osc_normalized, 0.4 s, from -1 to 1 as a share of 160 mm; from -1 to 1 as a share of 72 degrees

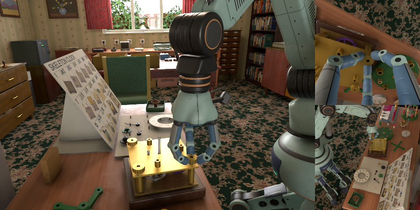R 272 399 95, 0 0 -100, -36 93 0, 18, tips 0 -16 146, 15 8 146, -16 9 145. Base. Camera 200 816 360, 32 -89 -33, -94 -33 -2

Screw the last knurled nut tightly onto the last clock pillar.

[-0.001, -0.001, -0.001, -0.001, 0.002, -0.699, 0.95, 0.000, 0.000, 0.000, 0.000, 0.000, 0.000, 0.000, 0.000, 0.000, 0.000, 0.000, 0.000]
